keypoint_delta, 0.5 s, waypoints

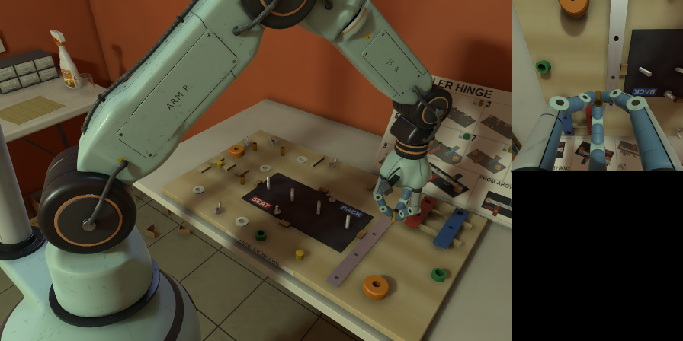R 279 541 608, 1 100 0, -31 1 95, 8, tips 0 -11 146, 11 7 146, -10 6 146. Base. Camera 650, -2 57 82, 100 4 0

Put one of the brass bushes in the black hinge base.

R419506542496500508500500492t500510494i486492492m512493492 B500500500
